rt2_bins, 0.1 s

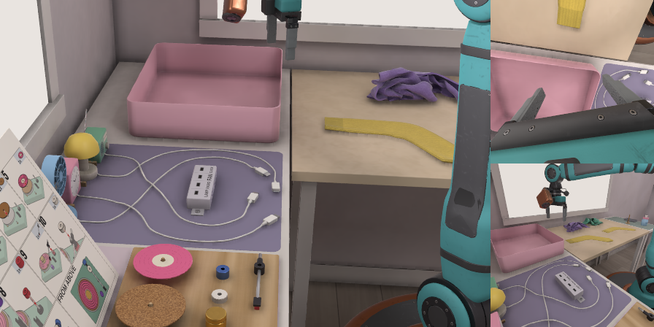R 227 -582 204, 0 0 -100, 0 100 0, 110. Base. Camera 795 869 727, -28 -84 -47, -95 31 2

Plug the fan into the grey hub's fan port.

0 128 128 128 128 128 128 0 124 142 128
